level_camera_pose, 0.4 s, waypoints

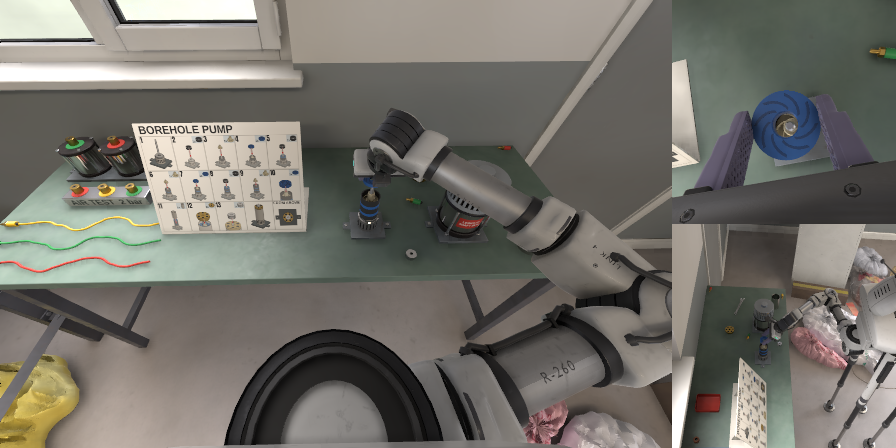R 92 401 479, -1 81 59, 100 0 1, 50. Base. Camera 596, 0 78 63, 100 0 0
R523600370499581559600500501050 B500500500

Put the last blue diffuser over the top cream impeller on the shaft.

R523611370499581559600500502040
